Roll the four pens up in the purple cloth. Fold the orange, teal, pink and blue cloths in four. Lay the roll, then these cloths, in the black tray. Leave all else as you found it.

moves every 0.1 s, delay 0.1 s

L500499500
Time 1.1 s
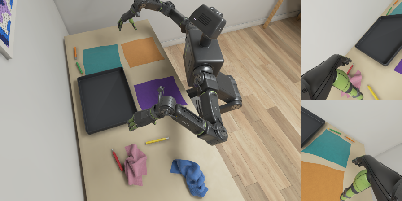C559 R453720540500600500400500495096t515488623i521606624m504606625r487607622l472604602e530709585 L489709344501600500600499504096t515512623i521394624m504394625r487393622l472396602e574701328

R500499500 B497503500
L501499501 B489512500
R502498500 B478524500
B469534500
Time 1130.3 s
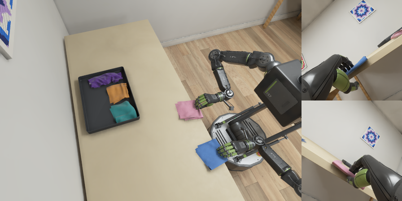C559 R576763396422556472447417481006t515535625i521556626m504556626r488554622l472556610e615738489 L603767329420556478554583515047t515484624i521421626m503422625r487423622l473421609e690745276

Rt500507499i500493499m500493499r500494499l500494500 L503500501
Rt500503499i500492498m500492498 L503500501i500502499m501502500
Rt500510497m500495497r500497500
Rt501517495i499491497m500494497 Li501502499m501502500
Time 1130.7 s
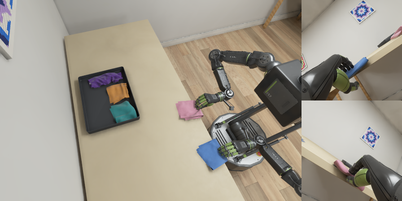C559 R576762396422556472447417481003t516534626i521552626m504553627r487548622l472550610e615738489 L604767329420556478554583515046t515484624i520423625m504422625r487423622l473421609e690745276

Rt501524492i499488496m500493496
hold
Rt501523492m501492496
Ri498488495m501492496
hold
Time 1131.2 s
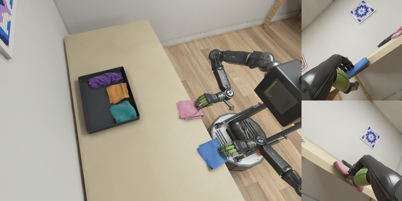C559 R576762396422556472447417481001t516536626i522551626m504553626r487548622l473549610e616738489 L604767329420556478554583515045t515484624i521423625m504423626r487423622l473421609e690745276

Rt501524491m501491496
hold
Lm499502499
Li499500500
hold
L499501499499500502500m500501500
L498501499499500505500i500500501
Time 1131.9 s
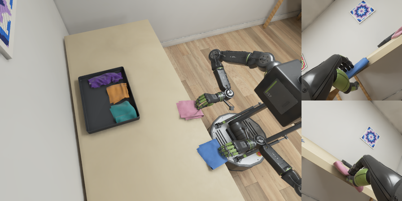C559 R576762396422556472447417481001t516535626i522550625m505552627r487548622l473549610e615738490 L604767329420556478554583515045t515484624i521423625m503423625r487423622l473421609e690745276

L498501499499500506500
L498501500498500505500r500503500l500503500
L499500500t500494499i500503499r500506500l500506500
L499499499t500495500i500505499m500504500r500504500l500503500
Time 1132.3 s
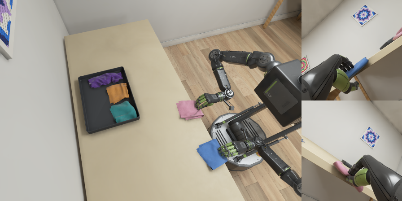C559 R576762396422556472447417481001t516535626i522550625m505552627r487548622l473549610e615738490 L604767329416549477547587513046t515484624i521423626m504423625r487423622l473421609e690747277

L499497499m500501500r500504500l500504500
L498497499t500498500i500505500m500504500r500503500
L498497499t500497500i500504500m500505500
L499497499t500496500i500504500r500504500l500503500
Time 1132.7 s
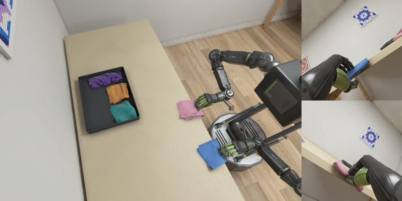C559 R576762396422556472447417481001t516535626i522550625m505552627r487548622l473549610e615738490 L603766329416549476547587513036t515478624i521428625m504426625r487429622l473427609e690746277

L499497500i500505500m500505500
L499497500t500497500i500505500m500505500r500504500l500504500
L499497500t500496500i500505500m500505500l500504500
L499498499i500505500m500505500r500504500l500505500
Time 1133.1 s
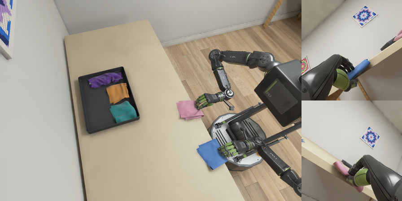C559 R576762396422556472447417481001t516535626i522550625m505552627r487548622l473549610e615738490 L603765329416549476547587513028t515475624i521432625m504431625r487433622l473430610e690746277

L498498499t500496500i500505500m500505500
L498497500t500496500i500506500m500505500r500505500l500505500
L499497500t500496500m500505500
L499498499t500496500i500506500m500506500r500505500l500505500
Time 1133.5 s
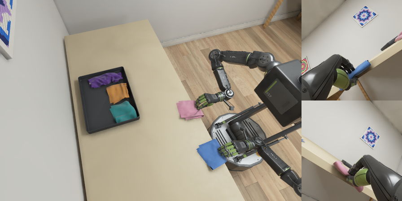C559 R576762396422556472447417481001t516535626i522550625m505552627r487548622l473549610e615738490 L602764329416549476547587513019t515471624i521437626m504436626r487437622l473435610e690746277

L499498499t500496500
L499498500t500496500
L499499500t500497499i500504499m501503499r500507500l500507500
Lt500490497i500508497m501505498r500507500
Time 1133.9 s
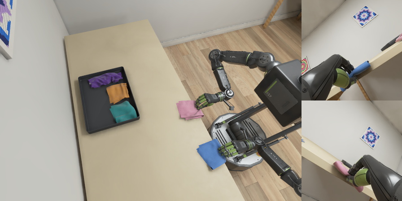C559 R576762396422556472447417481001t516535626i522550625m505552627r487548622l473549610e616738489 L602763329416549476547587513011t516467625i521441626m503440626r487442622l473440610e690745277

Lt501485495i500511496m501507497l500506500
Lt501484494i500511496
L500501500500500500500
Rm500492496
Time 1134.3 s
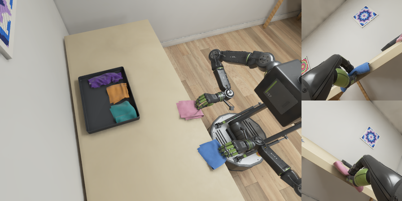C559 R577762396422556472447417481001t516535626i522550625m505552627r487548622l473549610e616738489 L602763329416548476547588513002t516461623i521444625m504443625r487447622l473447610e690745277

hold
Rt501525491
Lr500502500
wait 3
R500500499 L500499499
R500497500 L500497500501500499500e497496498
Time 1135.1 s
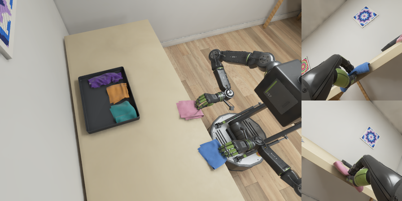C559 R577762396422556472447417481001t516535626i522550625m504552627r487548622l473549610e615738489 L602762329416548476546588513002t516460622i522444625m505443625r487449622l473447610e690745277

R500494500500500499500 L500494500501500498500m500505498
R501491500501500498500 L501491500501500497500
R501490500501500498500 L501489500501500497500
R501489500e496492501 L500488500501500497500
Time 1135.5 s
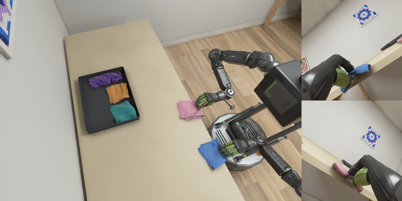C559 R577759396423558473445419480001t516535626i522550625m504552626r487547622l473549610e615737490 L602760329418552477550586514001t516460622i522444625m504444625r487450622l473447610e689743276

R501489500501500498500 L500488500501500497500
R500489500501500497500 L500489499501500496500
R499486499501500497500 L500487499501500496500
R498484499501500496500 L498483499501500495500
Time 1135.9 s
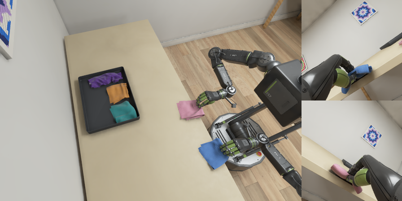C559 R576754396426561473442421479001t516535626i522550625m504552626r487547622l473549610e613734490 L602755328421557478555582515001t516460622i522445625m504444625r487450622l473447610e688740274

R496483498502499495500 L496482498502500494500
R494483498502499495500 L495482497502500494500
R494482498502499495500 L494482497502500494500
R494483498502499494500 L493482497502500494500e490484496
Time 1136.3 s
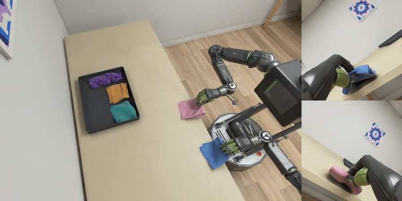C559 R574747395431568474437426477001t516535626i522550625m504552626r488547622l473549610e612728491 L600748327426565479562576517001t516460622i522445625m504444625r487450622l473447610e686735273

R493483497503499494500 L493482497502500494500
R493482497503499494500 L493482496502500493500
R492481496502499494500 L492481496503500492500
R490481496503499493500e493481497 L491480495503500492500
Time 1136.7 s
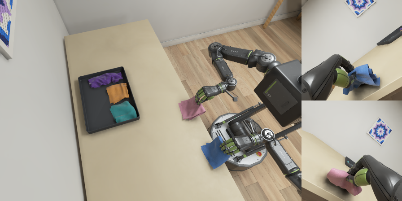C559 R571740394438575476430434473001t516535626i522550625m504552626r488547622l473549610e609723490 L597741326434573482570569520001t516460622i522445625m504444625r487450622l473447610e682728271

R489481496503498493500e494481497 L490479494503500492500
R488480496503498493500e494481496 L489480494503501491500
R488481496503498493500 L489480494502501491500
R489480496503498493500 L490479493502501491500
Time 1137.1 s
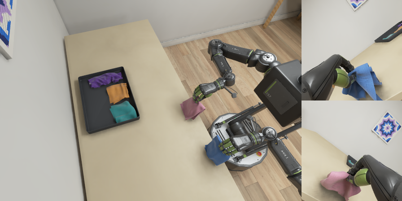C559 R566733393446581478425442469001t516535626i522549625m504552626r488547622l473549610e607716489 L592734324443581485578559521001t516460622i522445625m504444625r487450622l473447610e679722271

R490480497503498493500 L491479494503501492500
R491479497503498493500 L492479494503501492500e493480501
R492479497503499492500 L494478494503501492500e493479502
R493479496504499492500 L495478495502501492500
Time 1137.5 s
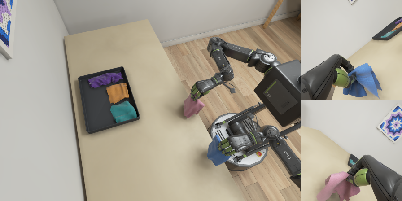C559 R562724391458589481419454464001t516535626i522549625m504552626r488547622l473549610e604708486 L588724321455589489586546522001t516460622i522445625m504444625r487450622l473447610e675712271

R494478497504498493500 L495479495502501492500
R495479497503498493500 L496479495502501493500
R497482498502499495500 L498481496502500494500
R498487499502499496500 L499486497501500496500
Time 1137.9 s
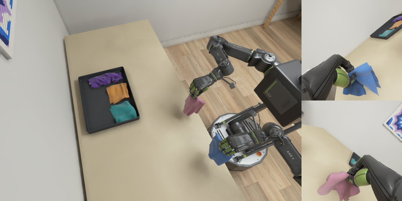C559 R560716390468593484416464460001t516535626i522549625m504552626r488547622l473549610e602702482 L587716319465593491591536522001t516460622i522445625m504444625r487450622l473447610e672705272

R500492499
hold
L501499500500500500500
hold
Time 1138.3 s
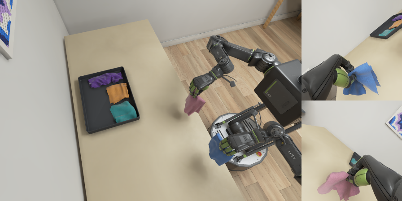C559 R560714389470594485415466459001t516535626i522549625m504552626r488547622l473549610e601701481 L586715318467594492591534522001t516460622i522445625m504444625r487450622l473447610e672704272

hold
hold
hold
R501499501 L501498500
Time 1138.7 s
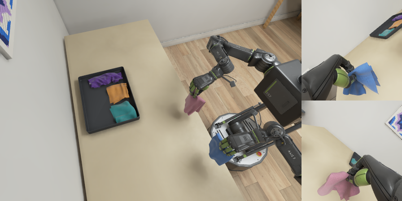C559 R560714389470594485415466459001t516535626i522549625m504552626r488547622l473549610e601701481 L586715318467594492591534522001t516460622i522445625m504444625r487450622l473447610e672704272

L502498501
hold
hold
hold
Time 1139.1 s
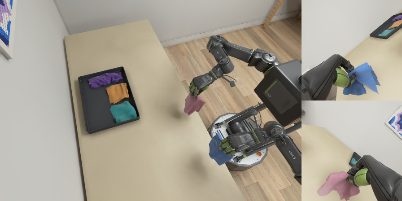C559 R560714390470594485415466459001t516535626i522549625m504552626r488547622l473549610e601701481 L587714318467594492591534522001t516460622i522445625m504444625r487450622l473447610e672704272

hold
L501499500
hold
hold
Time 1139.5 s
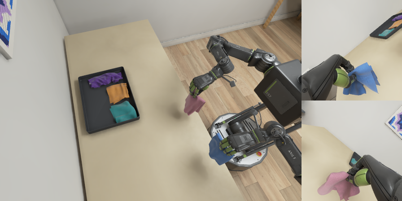C559 R559714390470594485415466459001t516535626i522549625m504552626r488547622l473549610e601701481 L586714318467594492591534522001t516460622i522445625m504444625r487450622l473447610e672704272

hold
hold
hold
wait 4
B502498500
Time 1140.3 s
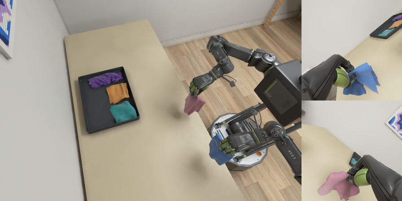C559 R559714390470594485415466459001t516535626i522549625m504552626r488547622l473549610e601701481 L586714318467594492591534522001t516460622i522445625m504444625r487450622l473447610e672704272

B506494500
B511488500
B516481500
B522475500
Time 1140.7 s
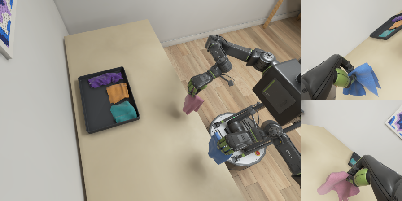C559 R556714391469594485415466459001t516535626i522549625m504552626r488547622l473549610e598701483 L583714320466594492591535522001t516460622i522445625m504444625r487450622l473447610e669704274

B527470500
B532465500
B536461500
B539457500
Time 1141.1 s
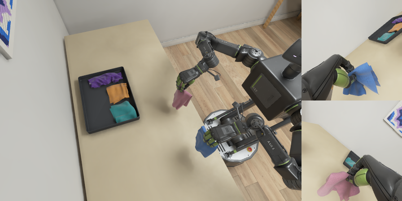C559 R539714400469594485415466459001t516535626i522549625m504552626r488547622l473549610e583701491 L566714329466594492591535522001t516460622i522445625m504444625r487450622l473447610e653704282

B542454499
B544451499
R501499501 B546450500
B547448500
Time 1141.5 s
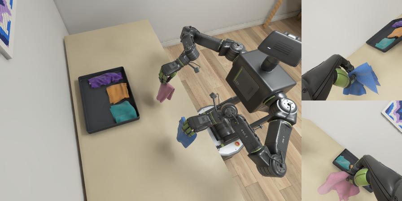C559 R511714415470594485415466459001t516535626i522549625m504552626r488547622l473549610e553701507 L538714344467594492591534522001t516460622i522445625m504444625r487450622l473447610e623704298

B547448500
B547448500
B546449500
B545450500
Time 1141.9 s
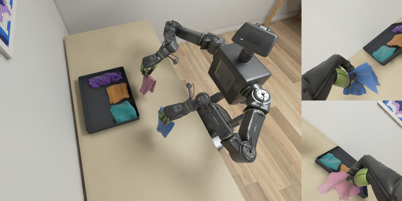C559 R487714428470594485415466459001t516535626i522549625m504552626r488547622l473549610e532701517 L514714356467594492591534522001t516460622i522445625m504444625r487450622l473447610e602704308

B542453500
B540457500
B536461499
B532465499
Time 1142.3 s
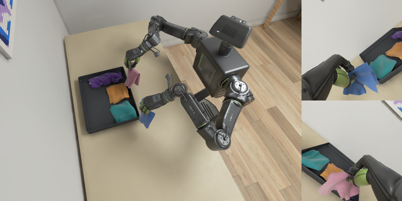C559 R463714440470594485415466459001t516535626i522549625m504552626r488547622l473549610e508701530 L490714369467594492591534522001t516460622i522445625m504444625r487450622l473447610e578704321

B527469500
B523475500
B518481500
B512486500
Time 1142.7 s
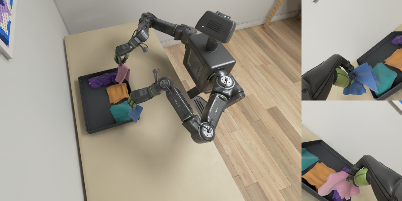C559 R447714449470594485415466459001t516535626i522549625m504552626r488547622l473549610e489701540 L474714378467594492591534522001t516460622i522445625m504444625r487450622l473447610e559704331

B506492500
hold
hold
hold
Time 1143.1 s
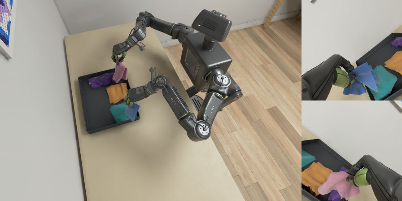C559 R445714450470594485415466459001t516535626i522549625m504552626r488547622l473549610e487701542 L472714379467594492591534522001t516460622i522445625m504444625r487450622l473447610e557704332

hold
hold
hold
hold
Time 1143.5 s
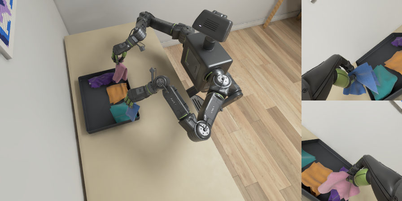C559 R445714450470594485415466459001t516535626i522549625m504552626r488547622l473549610e487701541 L472714379467594492591534522001t516460622i522445625m504444625r487450622l473447610e557704332

hold
hold
hold
hold
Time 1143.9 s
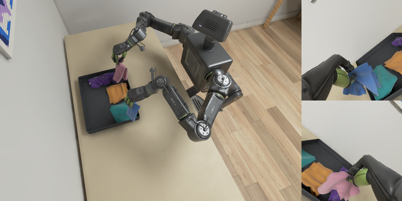C559 R445714450470594485415466459001t516535626i522549625m504552626r488547622l473549610e487701541 L472714379467594492591534522001t516460622i522445625m504444625r487450622l473447610e557704332

hold
hold
hold
hold
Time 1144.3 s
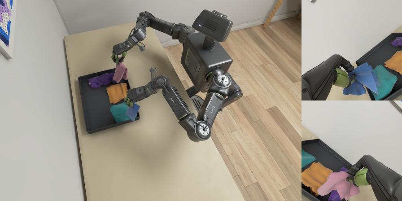C559 R445714450470594485415466459001t516535626i522549625m504552626r488547622l473549610e487701542 L472714379467594492591534522001t516460622i522445625m504444625r487450622l473447610e557704332

hold
hold
hold
hold
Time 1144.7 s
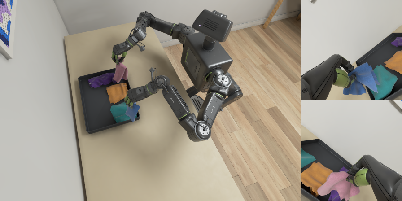C559 R445714450470594485415466459001t516535626i522549625m504552626r488547622l473549610e487701541 L472714379467594492591534522001t516460622i522445625m504444625r487450622l473447610e557704332

hold
hold
hold
hold
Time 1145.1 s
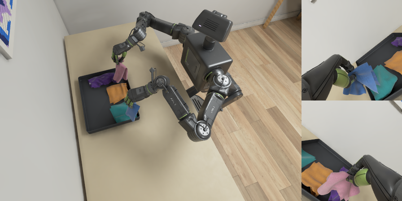C559 R445714450470594485415466459001t516535626i522549625m504552626r488547622l473549610e487701542 L472714379467594492591534522001t516460622i522445625m504444625r487450622l473447610e557704332

hold
hold
R497498497
R493498492499499501500
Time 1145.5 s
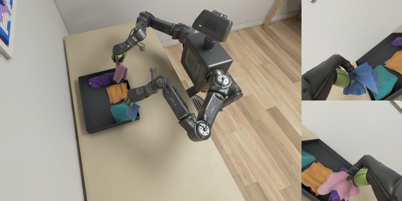C559 R444714450470594485415466459001t516535626i522549625m504552626r488547622l473549610e487701541 L472714379467594492591534522001t516460622i522445625m504444625r487450622l473447610e557704332

R488497487499499502500
R485497484499499503500
R483497483499499503500
R483497483499498503500
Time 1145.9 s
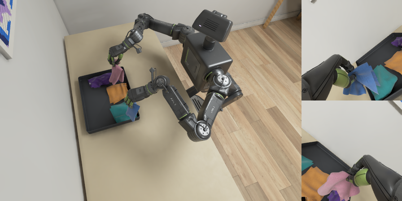C559 R439713444467593483417463459001t516535626i522549625m504552626r488547622l473549610e485702537 L472714379467594492591534522001t516460622i522445625m504444625r487450622l473447610e557704332

R483497483498498503500
R483497483498499503500
R483498483498499503500
R483498483498499503500
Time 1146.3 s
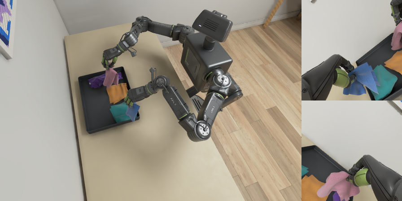C559 R431712436464591481419459458001t516535626i522549625m504552626r488547622l473549610e482703530 L472714379467594492591534522001t516460622i522445625m504444625r487450622l473447610e557704332

R483498484498499503500e496500485
R483498484499499504500e496499484
R483498485499499504500e497501486
R484499486498499503500e497502485
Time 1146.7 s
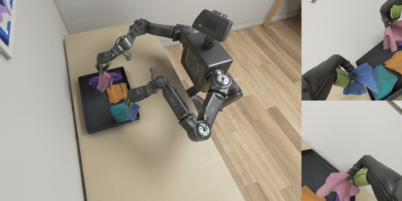C559 R421712428459589478422454457001t516535626i522549625m504552626r488547622l473549610e480703522 L472714379467594492591534522001t516460622i522445625m504444625r487450622l473447610e557704332

R485499487498500503500e497503485
R486500488498500503500e497503486
R487500488498500503500e498502487
R487500489
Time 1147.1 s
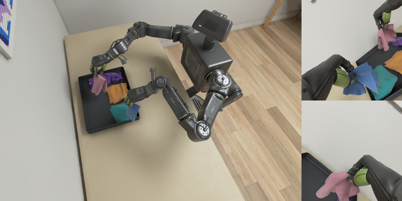C559 R415712423457587476424451458001t516535626i522549625m504552626r488547622l473549610e479704517 L472714379467594492591534522001t516460622i522445625m504444625r487450622l473447610e557704332

R487500489498499503500
R487501489498499503500
R487503489498500503500
R487502489
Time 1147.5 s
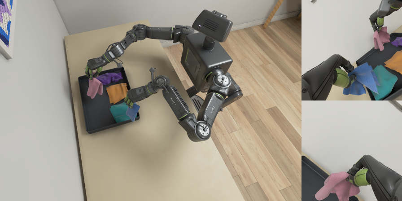C559 R409713418454585474426447458001t516535626i522549625m504552626r488547622l473549610e478705512 L472714379467594492591534522001t516460622i522445625m504444625r487450622l473447610e557704332

R486502489499500503500
R487502489498500503500
R487504490498500503500
R486504490498500503500
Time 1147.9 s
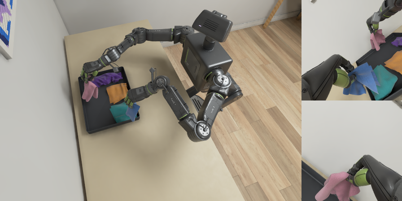C559 R403715413451583472428444459001t516535626i522550625m504552626r488547622l473549610e478706505 L472714379467594492591534522001t516460622i522445625m504444625r487450622l473447610e557704332

R487505490498499503500
R488505491498500503500
R489504494499500503500
R493502495499500502500
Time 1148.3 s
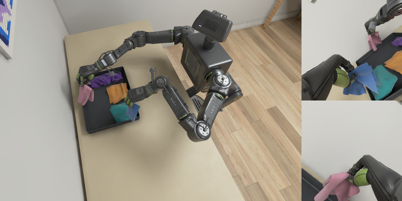C559 R397717408448580470431440460001t516535626i522550625m504552626r488547622l473549610e478708499 L472714379467594492591534522001t516460622i522445625m504444625r487450622l473447610e557704332

R497501498
R500499500
hold
hold
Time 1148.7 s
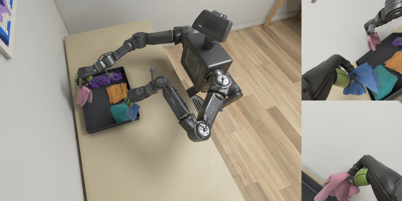C559 R395718407447579470431439461001t516535626i522550625m504552626r488547622l473549610e478709496 L472714379467594492591534522001t516460622i522445625m504444625r487450622l473447610e557704332

hold
hold
hold
R501498501
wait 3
R501501501499501501500
R501504501499502501500
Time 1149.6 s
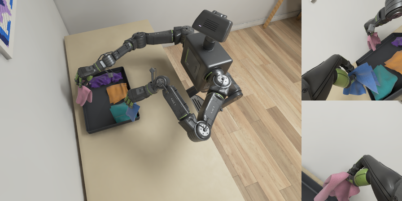C559 R395718407447579470431439461001t516535626i522550625m504552626r488547622l473549610e478709496 L472714379467594492591534522001t516460622i522445625m504444625r487450622l473447610e557704332

R500508501500503501500e501504498
R500510501499503502500e500504498
R501511502499504502500e501510498
R502511502499504502500e501512497
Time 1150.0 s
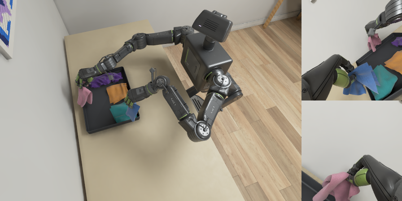C559 R395722407443577471431436465001t516535626i522550625m504552626r488547622l473549610e479712496 L472714379467594492591534522001t516460622i522445625m504444625r487450622l473447610e557704332

R504511502499504502500e501510499
R505509503499504502500
R507508505499503502500
R509508505499502502500
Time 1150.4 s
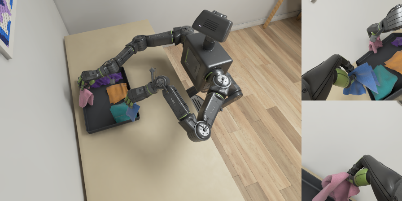C559 R396726408440576474431434469001t516535626i522550625m504552626r488547622l473549610e479715496 L472714379467594492591534522001t516460622i522445625m504444625r487450622l473447610e557704332

R509507505499502502500
R510506505499501502500
R510505506499501502500
R511505506499501502500
